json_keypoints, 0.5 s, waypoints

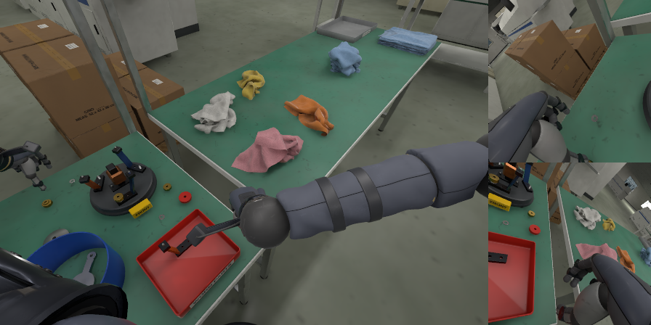R 363 119 949, 3 -2 -100, 82 57 1, 36, tips 15 21 124, 24 72 125, 6 72 125, -10 40 66, -21 40 59. L 320 747 903, -1 1 -100, -77 -64 0, 50, tips 15 -3 125, 15 -91 126, 6 -44 74, -10 -40 65, -21 -39 59. Base. Head 20 48. Camera 124 28 1440, 63 23 -74, 34 -94 0
{"right": {"points": [359.2, 122.1, 1068.6, 340.3, 103.3, 948.3, 386.2, 135.2, 949.1], "thumb": [14.9, 21.3, 124.1], "index": [24.1, 72.3, 124.9], "middle": [6.3, 72.1, 125.2], "ring": [-10.1, 40.4, 66.1], "little": [-21.2, 39.5, 59.1]}, "left": {"points": [320.7, 746.7, 1023.3, 293.4, 725.1, 903.4, 346.7, 769.7, 903.3], "thumb": [15.3, -2.8, 125.0], "index": [15.3, -91.0, 126.0], "middle": [6.2, -43.8, 74.1], "ring": [-10.2, -40.1, 65.2], "little": [-21.5, -39.2, 59.0]}, "base": [0.0, 0.0, 0.000], "head": [0.351, 0.836]}

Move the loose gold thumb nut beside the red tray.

{"right": {"points": [359.2, 122.2, 1068.6, 340.2, 103.4, 948.3, 386.1, 135.3, 949.1], "thumb": [14.5, 20.7, 124.2], "index": [24.1, 72.4, 124.9], "ring": [-10.1, 40.4, 66.2], "little": [-20.9, 39.5, 59.1]}, "left": {"points": [294.7, 745.5, 1008.4, 282.9, 720.4, 888.6, 304.8, 769.3, 888.2], "thumb": [15.2, -14.3, 124.3], "index": [15.3, -78.5, 125.1], "middle": [6.2, -43.9, 73.7], "ring": [-9.2, -40.1, 66.1], "little": [-21.2, -39.3, 58.8]}}
